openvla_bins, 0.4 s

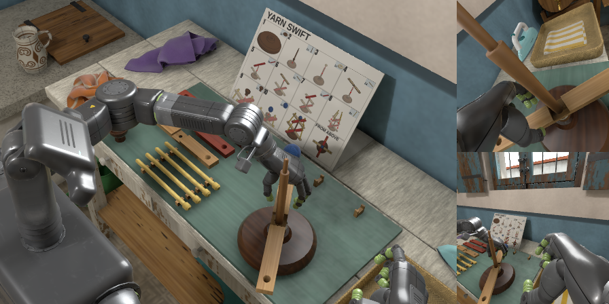R 227 206 903, -38 6 92, 59 -75 29, 33, tips 15 13 110, 15 80 110, 7 43 74, -10 40 66, -21 39 60. L 129 110 1271, -2 74 67, -98 -16 15, 46, tips 15 -16 124, 24 -77 126, 6 -77 125, -10 -41 66, -22 -40 59. Base. Camera 1119, 0 -69 -72

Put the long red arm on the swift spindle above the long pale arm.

128 128 128 128 128 128 89 128 128 128 128 128 128 128 128 128 128 128 128 128 128 128 98 77 153 128 125 125 120 128 127 128 128 129 128 128 128 128 128 128 128 129 129 129 128 128 128
